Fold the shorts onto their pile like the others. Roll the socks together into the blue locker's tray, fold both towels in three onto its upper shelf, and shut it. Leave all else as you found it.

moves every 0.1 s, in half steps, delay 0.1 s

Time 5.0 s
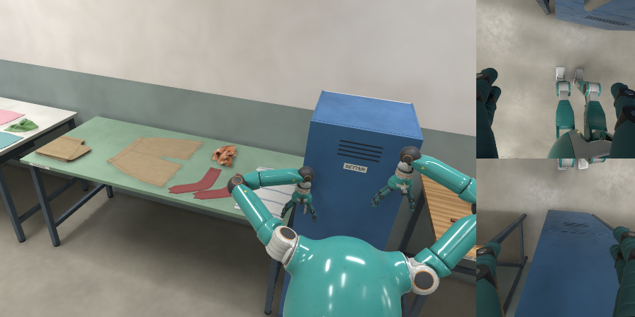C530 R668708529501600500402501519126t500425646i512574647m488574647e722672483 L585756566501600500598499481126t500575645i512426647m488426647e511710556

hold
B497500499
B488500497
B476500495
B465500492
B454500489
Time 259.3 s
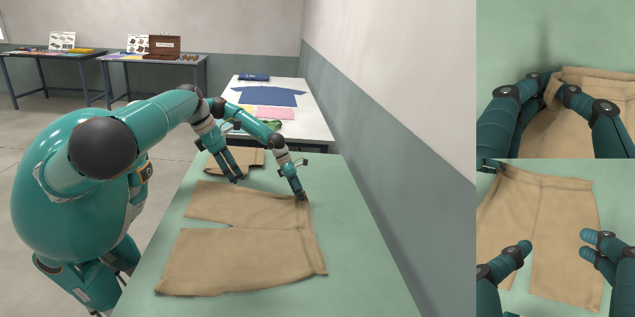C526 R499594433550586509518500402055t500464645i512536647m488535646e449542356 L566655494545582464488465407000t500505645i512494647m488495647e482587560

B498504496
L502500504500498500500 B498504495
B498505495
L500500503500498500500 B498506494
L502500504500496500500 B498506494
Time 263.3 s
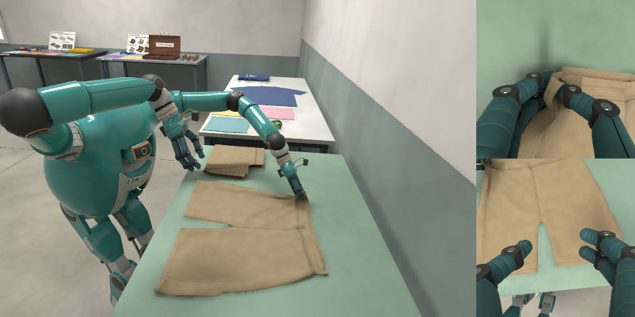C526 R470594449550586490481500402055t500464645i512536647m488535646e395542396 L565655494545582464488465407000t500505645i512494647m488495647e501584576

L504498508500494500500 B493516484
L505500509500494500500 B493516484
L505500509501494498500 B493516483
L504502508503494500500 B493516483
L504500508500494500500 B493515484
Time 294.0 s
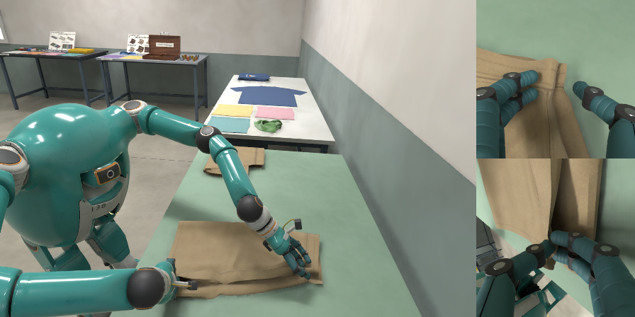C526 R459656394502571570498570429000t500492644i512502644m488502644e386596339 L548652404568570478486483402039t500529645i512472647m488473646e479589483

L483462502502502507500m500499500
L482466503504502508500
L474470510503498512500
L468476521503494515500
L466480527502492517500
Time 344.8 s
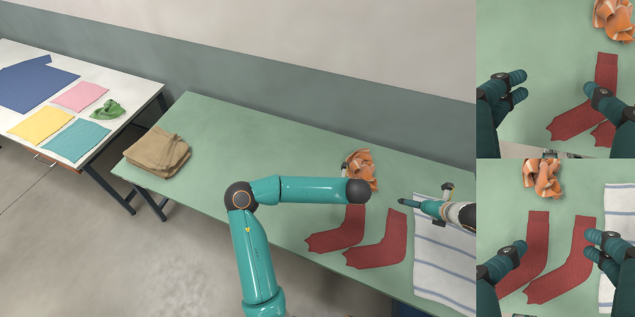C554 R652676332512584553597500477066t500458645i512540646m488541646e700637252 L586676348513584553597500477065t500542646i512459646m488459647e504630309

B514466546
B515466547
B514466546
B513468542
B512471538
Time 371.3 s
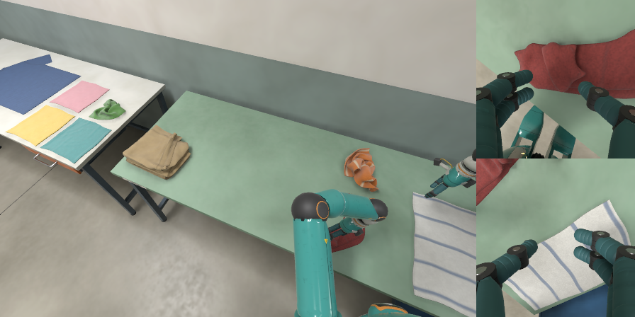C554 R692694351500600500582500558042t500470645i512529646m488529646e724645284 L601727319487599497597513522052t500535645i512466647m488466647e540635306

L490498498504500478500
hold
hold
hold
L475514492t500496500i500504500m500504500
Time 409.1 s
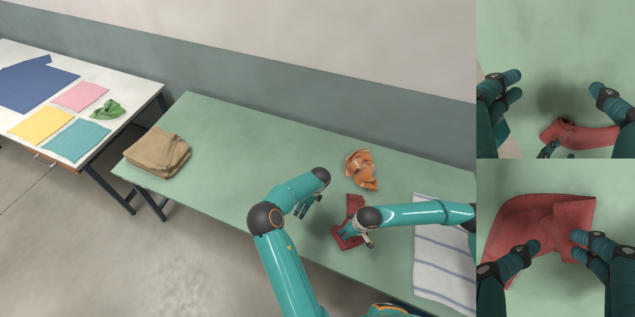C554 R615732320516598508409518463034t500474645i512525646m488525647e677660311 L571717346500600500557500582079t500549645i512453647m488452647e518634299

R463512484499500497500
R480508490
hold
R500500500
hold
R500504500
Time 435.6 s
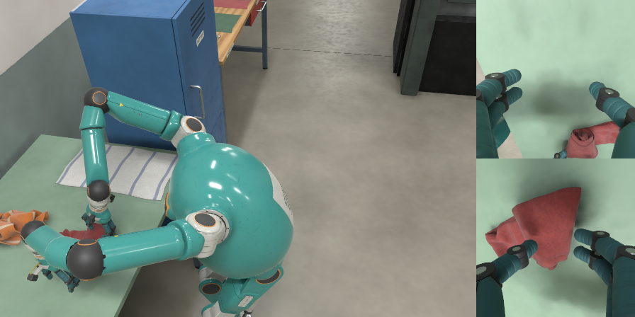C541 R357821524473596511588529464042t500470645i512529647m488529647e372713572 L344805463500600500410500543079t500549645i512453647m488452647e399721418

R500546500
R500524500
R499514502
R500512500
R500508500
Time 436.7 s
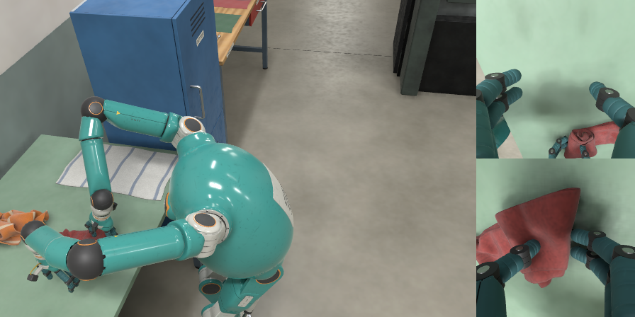C541 R357829525471595512588532464024t500479646i512520646m488519647e369718568 L344805463500600500410500543079t500549645i512453647m488452647e399721418

R495500501501500505500t500506498i500496499m500496499
R495500501502500504500t500518493i500487496m500487495
R495500501502500504500t500527485i500479491m500479490
R493500503501500505500t500527485i500478490m500478490
R495500504501500505500
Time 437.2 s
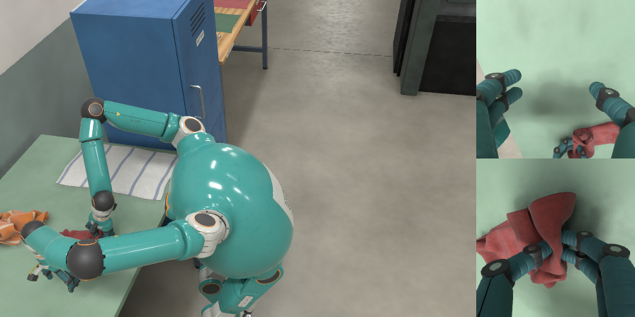C541 R355829525466593514586536464003t500490643i512510644m488510645e370718567 L344805463500600500410500543079t500549645i512453647m488452647e399721418

R496500502502500504500
R495500501502500504500
R495500501501500505500
R496500502501500505500
R497500501502500504500
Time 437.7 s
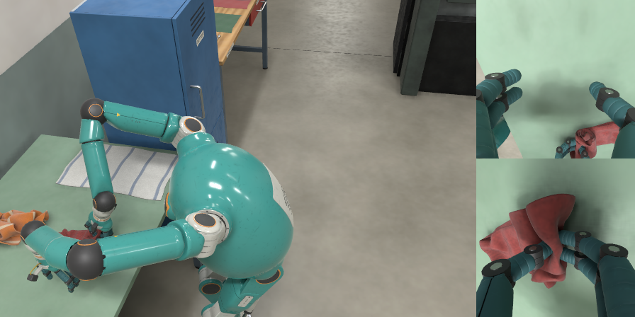C541 R354829526463592515585540465002t500490643i512510644m488510645e370718565 L344805463500600500410500543079t500549645i512453647m488452647e399721418

R497500501
R499500502501500503500
Re503494495
R500500500500500500500
hold
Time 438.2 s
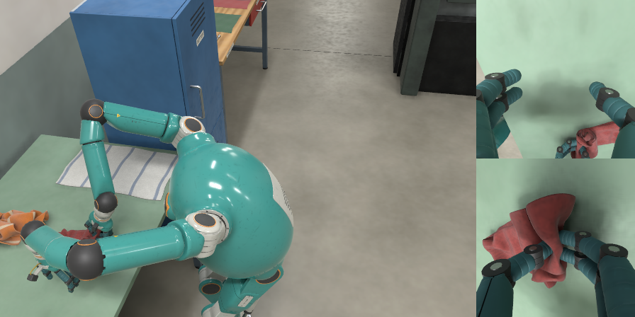C541 R353828526461591516584542466002t500490643i512510644m488510645e370717564 L344805463500600500410500543079t500549645i512453647m488452647e399721418

hold
R513496501495498488500
R527492502491494476500
R531490502489492472500
R532490501489492472500
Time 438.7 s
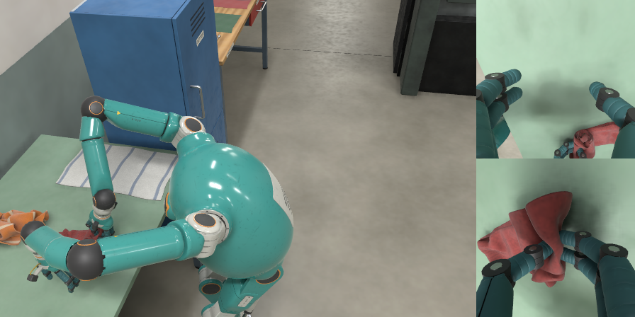C541 R358827526473596510590528467002t500490643i512510644m488510645e370716572 L344805463500600500410500543079t500549645i512453647m488452647e399721418

R533490499490492471500
R535490500491492469500t500523487
R536490498491492469500i500482492
R536488498491490469500e498512538
R532488501491490472500m500480490
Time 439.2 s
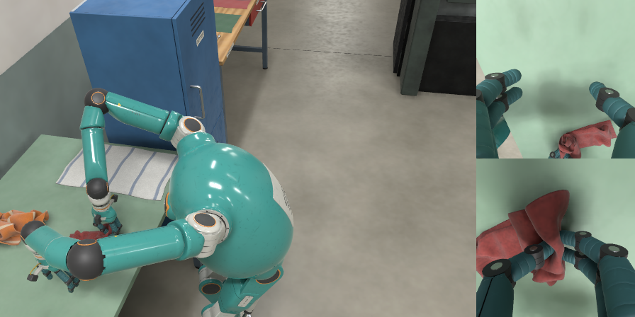C541 R369824526501600500596499473002t500491643i512510645m488510645e369719584 L344805463500600500410500543079t500549645i512453647m488452647e399721418

R525486501492488474500i500481491
R522488502493488477500
R521488501494488478500
R507488500495490476500
R493488500496494475500
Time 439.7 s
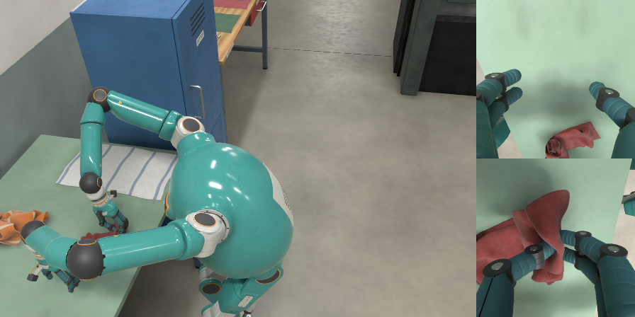C541 R375821526521598496596478483002t500491642i512510645m488510645e368724592 L344805463500600500410500543079t500549645i512453647m488452647e399721418

R485488502496494475500
R485488502495494476500m500479490
R486486501495494476500
R484488500496494475500
R475494499497494477500t500522487
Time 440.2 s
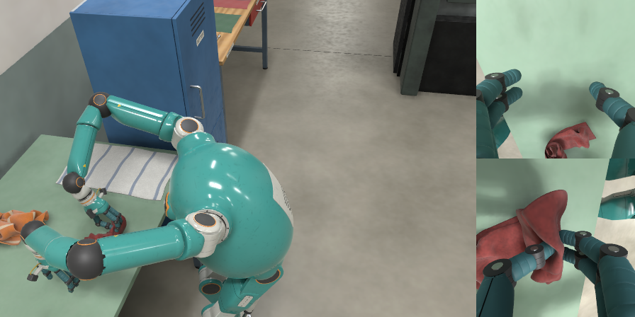C541 R371817526545589494588454489002t500492642i512510645m488511646e366732593 L344805463500600500410500543079t500549645i512453647m488452647e399721418

R467500501499494478500
R464502502499494478500
R464502502496496479500t500521488
R464500502498496480500i500481491m500479490
R464502502499496478500
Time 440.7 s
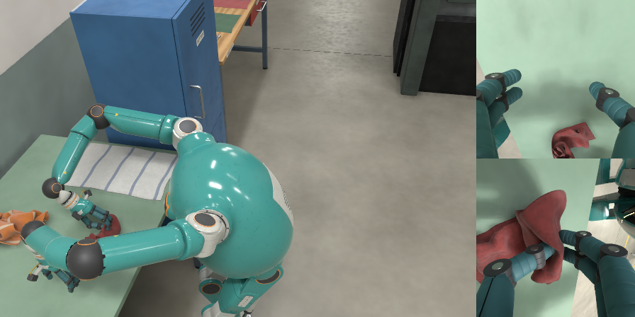C541 R362817526563578495578437494002t500492642i512511645m488511646e362742587 L344805463500600500410500543079t500549645i512453647m488452647e399721418

R462510498498494480500m500480490
R459518499499494483500t500520489
R458518501499496483500i500482491
R460518502499496483500t500519489
R469520500501496487500t500519490m500481491
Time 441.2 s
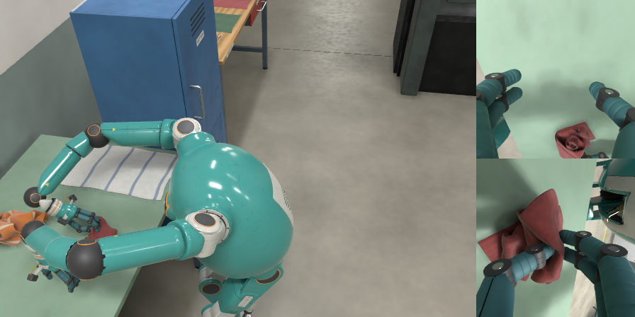C541 R351820526576565497565424499001t500492642i512511646m488511646e361756573 L344805463500600500410500543079t500549645i512453647m488452647e399721418

R481520500501498491500i500482492
R483518501501500494500
R485516502500500496500t500518490
R492512502499500497500i500483492m500481491
R497504501t500517491m500482491
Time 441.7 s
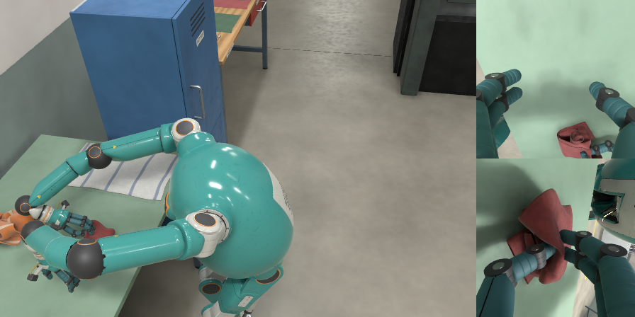C541 R347824527580560498560420499002t500493642i512511646m488511646e362766562 L344805463500600500410500543079t500549645i512453647m488452647e399721418

Rt500516492i500484493m500482492
Rm500483492
hold
Rt500515492i500485493
Rt500515493m500484493
Rt500514493
Ri500486493
Ri500486494m500485493
Rt500513494i500487494
Rm500485494
Rt500512494
Rm500486494
Rt500512495i500488495
Rt500511495m500487494
hold
Rt500510496i500489496m500488495
R503502499i500490496
R508502498t500509496m500489495
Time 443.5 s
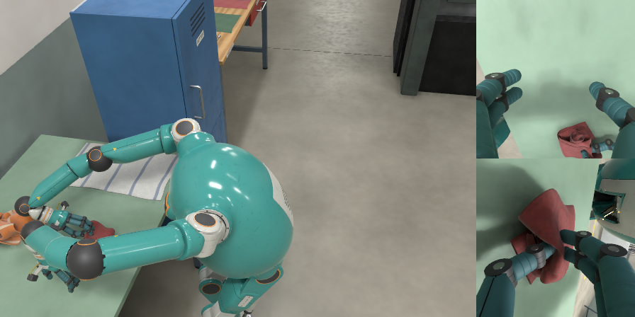C541 R347825527580560498560420499003t500492643i512511646m488511647e362766562 L344805463500600500410500543079t500549645i512453647m488452647e399721418

R512500500
R512500500t500508497i500491496m500490496
R510502499t500507497
R510502499i500492496
Ri500492497m500491497
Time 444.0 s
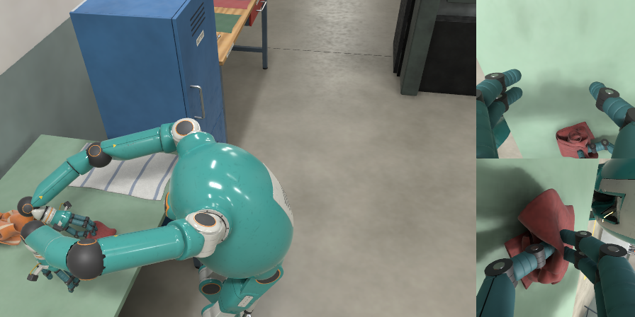C541 R350825526580560498560420499003t500492644i512511646m488511647e361764567 L344805463500600500410500543079t500549645i512453647m488452647e399721418

Rt500506498i500493497
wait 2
Rt500505498i500493498m500492497
Ri500494498m500493497
R500498500t500499500i500499499m500498498
R497496501t500492501i500505499m500505499
R493496500t500489502i500508500m500509500
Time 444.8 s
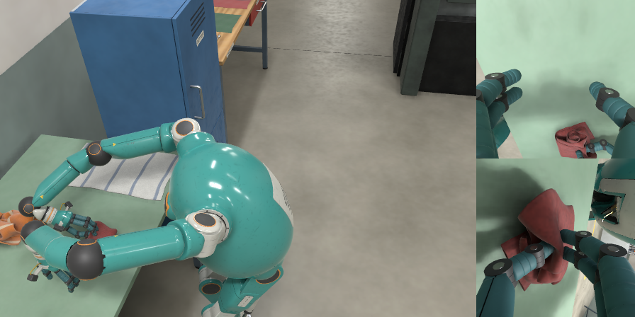C541 R350825526580560498560420499007t500488644i512513646m488512646e361764567 L344805463500600500410500543079t500549645i512453647m488452647e399721418

R488498500t500489501i500509500m500509500
R484502500501500503500i500505500
R481502500501500505500t500497500i500502500m500502500
R476502502501500510500
R474502501501500514500
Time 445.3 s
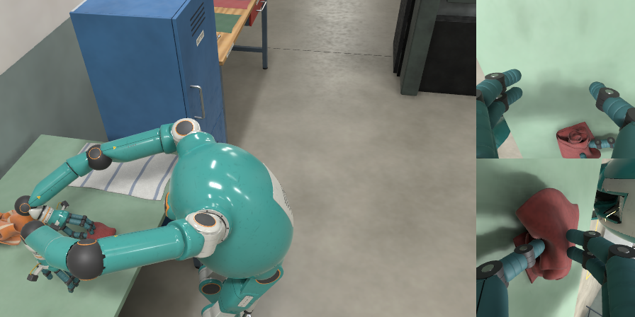C541 R345825527577563498563423498025t500478646i512520646m488521647e362765562 L344805463500600500410500543079t500549645i512453647m488452647e399721418

R472502500500500516500t500501500
R471500501500500519500
R472498500501500522500
R474494501501500522500
R477488500501500522500
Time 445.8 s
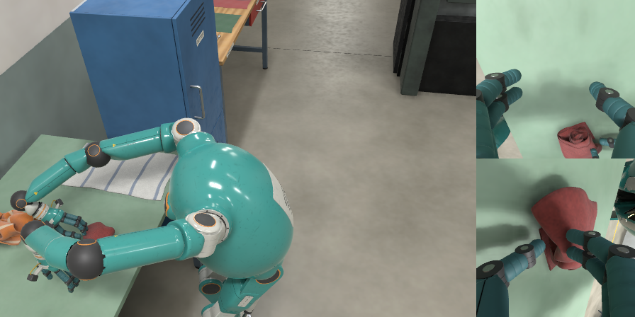C541 R337825527563577499577437498024t500479645i512520646m488520647e362760564 L344805463500600500410500543079t500549645i512453647m488452647e399721418

R483488501500500519500
R491492499500500512500
hold
hold
hold
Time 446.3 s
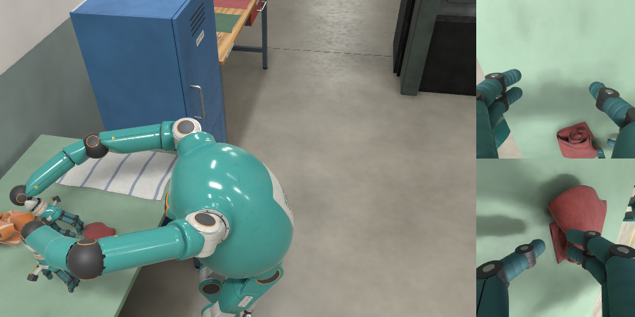C541 R335823527557582499582443498024t500479645i512520646m488520647e361755567 L344805463500600500410500543079t500549645i512453647m488452647e399721418

hold
R501486503501504510500t500493500i500507500m500506500e499462525
R502470504501506522500t500484500i500515500m500515500
R507462504501504526500t500483500i500517500m500517500
R507466504501504526500
R505466503503506527500
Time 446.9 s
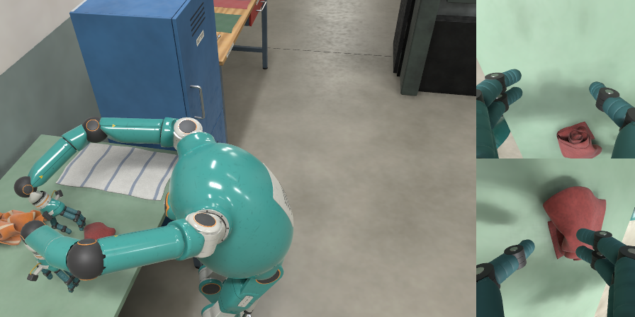C541 R335817527542591498591458495056t500463646i512536646m488536647e362740578 L344805463500600500410500543079t500549645i512453647m488452647e399721418

R507466504504506525500
R516468507503504527500
R526472511503504530500
R531474511504504533500
R532474512504504533500
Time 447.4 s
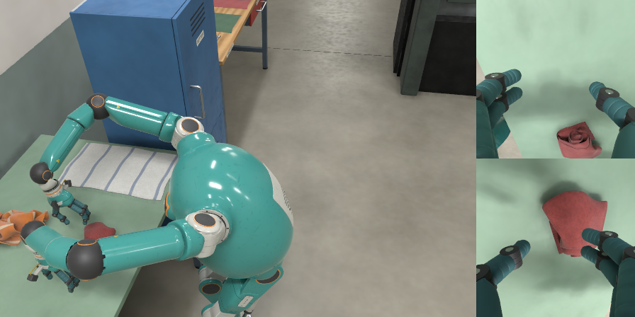C541 R340809530515599499598485490060t500461646i512538646m488538647e368724590 L344805463500600500410500543079t500549645i512453647m488452647e399721418

R532474512505502531500
R532474512505502531500
R532476512503504530500
R531478511503504527500
R519484507503502518500
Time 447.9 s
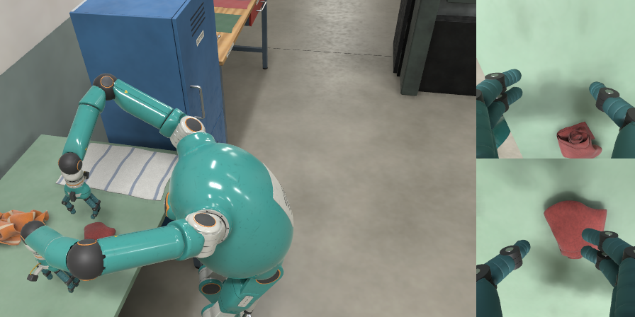C541 R347802533486599502598514487060t500461646i512538646m488538647e377710596 L344805463500600500410500543079t500549645i512453647m488452647e399721418

hold
R498500499500500500500
hold
R500500500500498500500t500496500i500504500m500504500 L499498502500502500500t500504500i500496500m500496500
R497494505502492501500t500495500i500505500m500505500 L502496508503516502500t500512500i500488500m500488500
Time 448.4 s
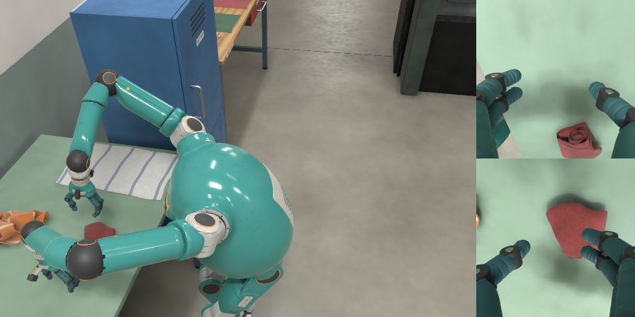C541 R348801533483598502598517488061t500461646i512539646m488539647e377709596 L343805463500600500410500544081t500550645i512452647m488452647e399721418

R493490512503484502500 L503496514505528503500t500520500i500480500m500481500
R489486514503480502500 L504494516507534504500t500517500i500482500m500483500
R489486514503478502500 L503492518507536504500m500489500
R489486514504480505500e509494512 L505494519507536504500t500505500
R490488513504480505500e510492511 L505494519510536503500m500498500
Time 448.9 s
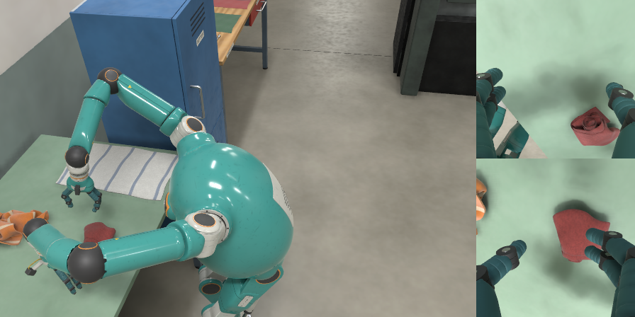C541 R345797537479598502598521507069t500457646i512543646m488543647e379708600 L345803468498600507430493571123t500571646i512430647m488430647e400722416

R490488513503480502500 L503494518510536503500t500501500
R489488514503480502500 L503494518507536504500
R489488514505480503500 L503494518507536504500
R492488514505478503500 L503494518508536502500
R490486513504480505500 L503494518508536502500e497504501
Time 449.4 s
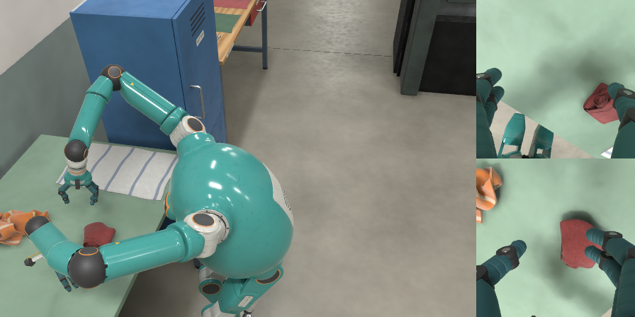C541 R343794540477597501594522525069t500457646i512543646m488543647e381708604 L345801473498599514455486588124t500571646i512430647m488430647e400725414

R489486514502480504500 L503494518507536504500
R489488514503480502500 L503494518507534504500
R489488514505480503500 L504496516508534502500
R488488512506478506500 L504498516509536508500
R489488510506478506500 L506500517510534511500
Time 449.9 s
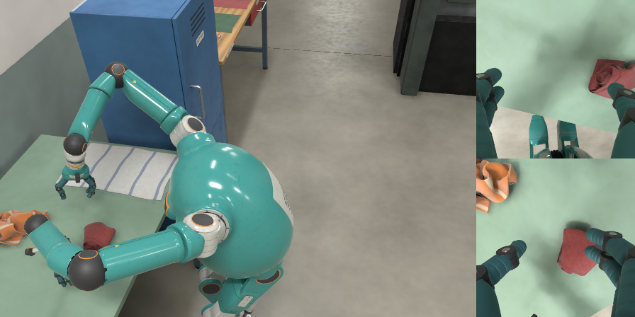C541 R339791544473596500585524546069t500457646i512543646m488543647e383709609 L347800478499597523492477597124t500571646i512430647m488430647e399727414

R489488510508478507500 L506502517510534511500
R488488509508478507500 L503504518511534513500
R488490509508476507500 L505506519511534513500
R488490509508476507500 L506504517510532511500
R488488509508478507500 L506502517510532511500
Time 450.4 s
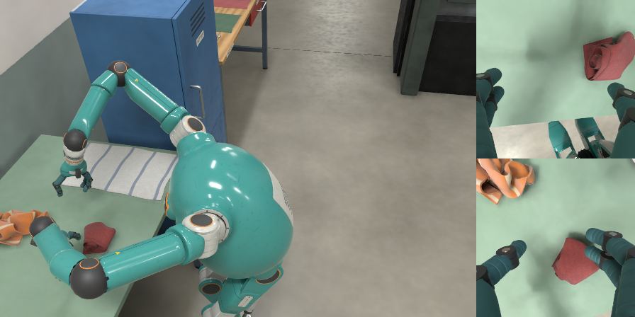C541 R336788546468595500573525564069t500457646i512543646m488543647e384709612 L348801483497595531522470593124t500571646i512430647m488430647e400731411

R487488511508478507500e509496508 L506504517511534513500e502510492
R488488509506478506500e510496511 L504504516511534513500
R488490509508478507500 L506504517510534511500
R487488511507478509500 L505502519510534511500
R487490511508476507500 L503506518512534512500
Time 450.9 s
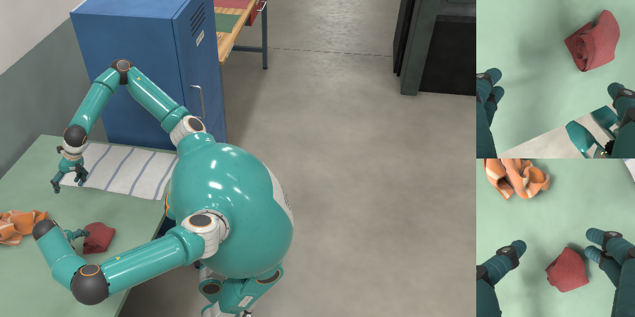C541 R332784549461592498554524581069t500457646i512543646m488543647e386709614 L349802489498591542556466575124t500571646i512430647m488430647e400735409

R488490509508476507500 L503504518511534513500
R488490509508478507500 L506504517509532512500
R488490509508478507500 L505508519510530515500
R486490508509476508500 L503510523510530518500
R486490508512474507500 L505512524509530520500
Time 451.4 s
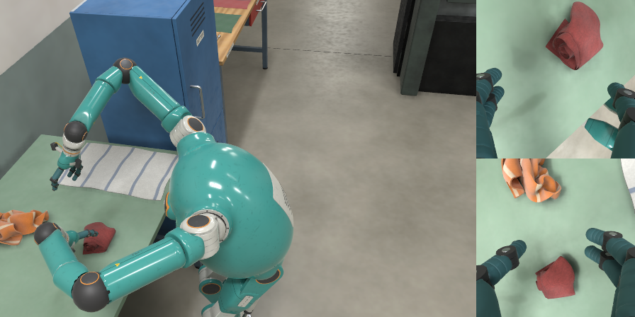C541 R328781552456590496533520592069t500457646i512543646m488543647e388710618 L351804495499587550581471552124t500571646i512430647m488430647e399741408

R489490507512474507500 L505512524509528520500
R489492507512476507500 L503512523510528518500
R488492509512476507500e502512513 L503512523509528517500
R486492508512474507500 L503512523508528518500e497514501
R486492508511474509500 L503512523509528520500
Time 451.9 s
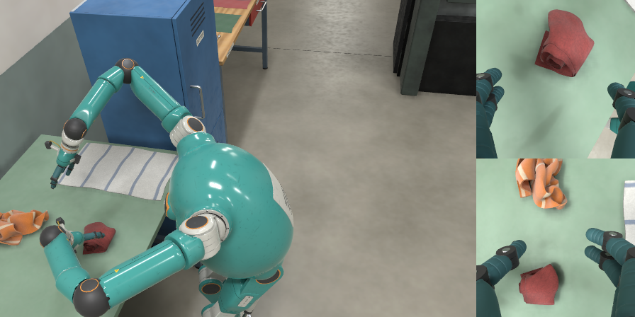C541 R325779553451587495511511599069t500457646i512543646m488543647e389712621 L351807500499583556594482529124t500571646i512430647m488430647e398747408

R486488508511474509500 L503512523509528520500
R488492509512476507500 L503516523509528520500
R488490509512476507500 L503512523509528520500
R489492507510476506500 L504510521509526517500
L502506513506516510500
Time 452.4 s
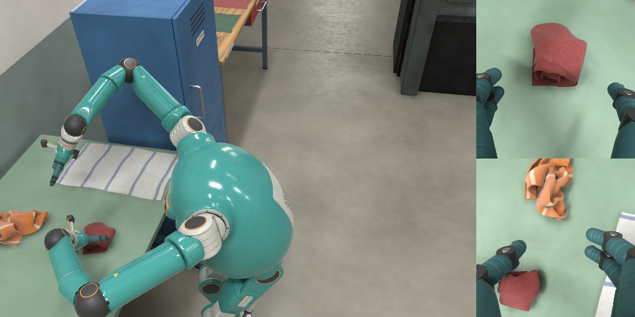C541 R321777555447584492486501599069t500457646i512543646m488543647e390713623 L352810507500577563600498502124t500571646i512430647m488430647e396754409

R497498501502496501500 L501502505502506504500
hold
R500500500 L500500500
L499504502
L500520516
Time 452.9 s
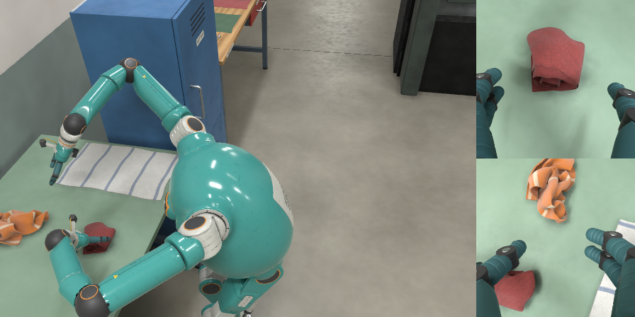C541 R321776555447584491484500599069t500457646i512543646m488543647e390713624 L352811508500577564600500499124t500571646i512430647m488430647e396755410

L500536531
L500544535
L500546535
L502546536e480518530
L500544535
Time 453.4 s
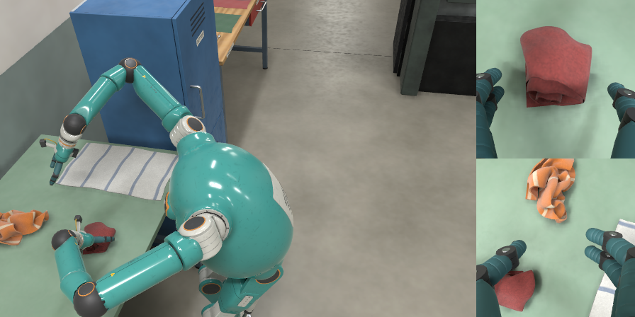C541 R321776555447584492485500599069t500457646i512543646m488543647e390714624 L353823518501577564600500499124t500571646i512430647m488430647e391761417

L498532527
L500520519
L501518514
L500516512
L500510507
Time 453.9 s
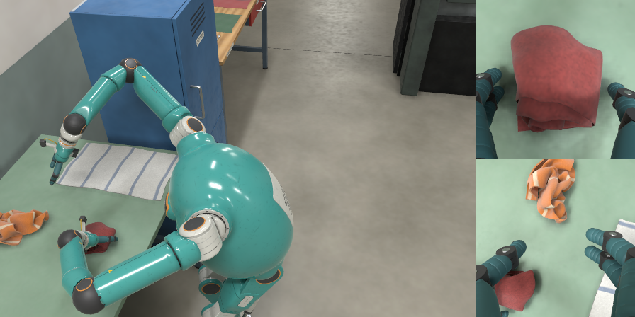C541 R321776556447584492485500599069t500457646i512543646m488543647e390714624 L352828523500577564600500499124t500571646i512430647m488430647e389764422

L501504503
hold
Lm500501500
Lt500495500i500503500m500505500
Lt500488500i500511500m500512500
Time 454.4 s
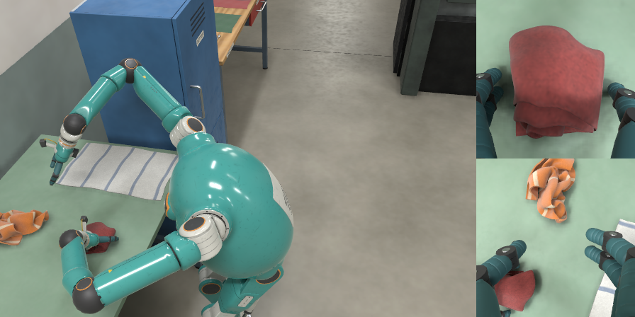C541 R321776556447584492485500599069t500457646i512543646m488543647e390714624 L352829523500577564600501499120t500568646i512432647m488430646e388764422

Lm500513501
Lt500491500i500510500m500514501
Lt500494500i500510500m500514501
Li500510500m500514501
Lt500496500i500510500m500514501
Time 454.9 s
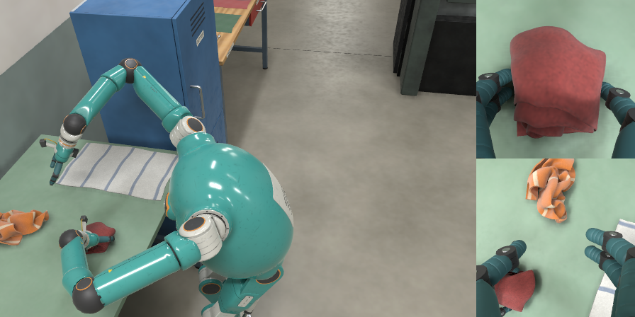C541 R321776556447584492485500599069t500457646i512543646m488543647e390714624 L352828523500577564600501499093t500556646i512448647m488443646e388764422

Lt500494500i500510500m500513501
Lt500493499i500511499m500513500
Lt500492499i500511499m500513500
Lt500492500i500512500m500512500
Lt500492500i500512500m500513500
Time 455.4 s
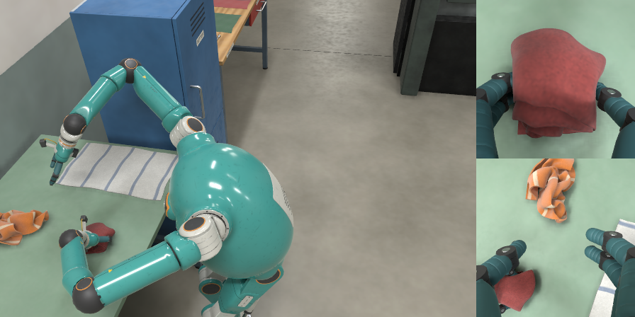C541 R321776556447584492485500599069t500457646i512543646m488543647e390714624 L352828523500576564600501499070t500547645i512463646m488455646e388764422

Lt500492500i500512500m500513500
Lt500492500i500512500m500512500
Lt500488500i500505500m500512500
Lt500488500i500505500m500512500
Lt500488500m500512500
